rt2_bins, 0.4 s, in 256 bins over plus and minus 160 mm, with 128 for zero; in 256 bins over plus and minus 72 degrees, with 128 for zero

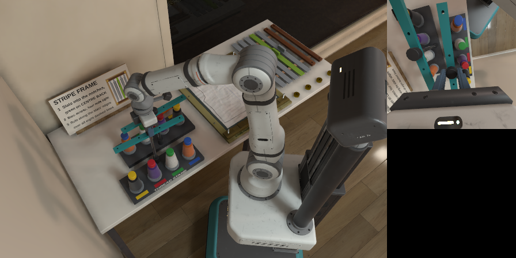R 472 -80 1051, 0 0 -100, -56 83 0, 27. Base. Camera 213 562 1998, 9 -57 -82, -99 -10 -4

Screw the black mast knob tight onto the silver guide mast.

0 128 128 128 128 128 128 158 128 128 128
